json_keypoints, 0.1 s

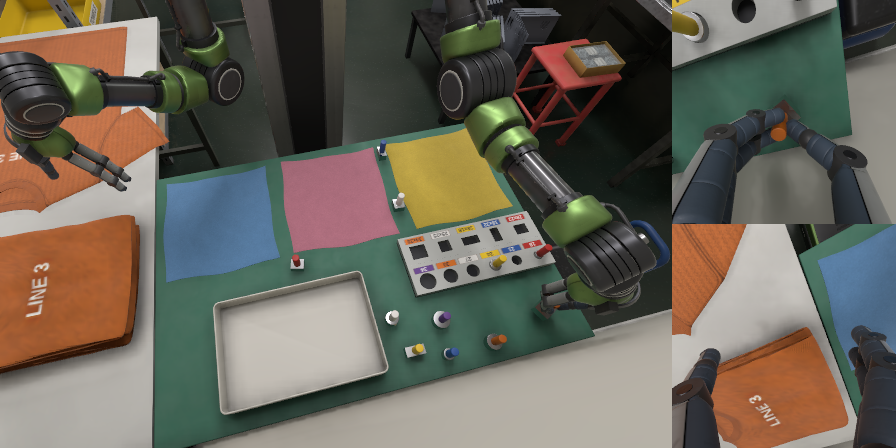R 258 -497 149, 0 0 -100, 34 94 0, 126, tips 0 -75 146, 12 74 147, -12 74 147. L 701 356 60, -1 -3 -100, 38 93 -3, 2, tips 0 10 145, 12 -8 146, -12 -12 147. Base. Camera 758 -100 707, -45 11 -89, 23 97 0
{"right": {"points": [257.3, -497.2, 269.1, 232.6, -565.9, 149.0, 282.9, -428.7, 149.1], "thumb": [0.0, -74.9, 145.6], "index": [11.5, 73.6, 146.7], "middle": [-11.5, 73.6, 146.7]}, "left": {"points": [702.5, 359.3, 180.1, 704.9, 366.2, 59.8, 696.5, 345.6, 60.5], "thumb": [0.0, 9.6, 145.1], "index": [11.5, -7.9, 145.9], "middle": [-11.5, -11.6, 146.6]}, "base": [0.0, 0.0, 0.000]}

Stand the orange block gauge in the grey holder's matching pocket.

{"right": {"points": [257.2, -497.4, 269.1, 232.3, -565.9, 149.0, 282.6, -428.7, 149.2]}, "left": {"points": [702.7, 359.4, 208.2, 704.5, 365.3, 88.0, 697.0, 346.7, 88.6], "thumb": [0.0, -2.5, 140.0], "index": [11.5, 0.1, 142.9], "middle": [-11.5, 0.5, 141.5]}, "base": [0.1, -0.1, 0.000]}
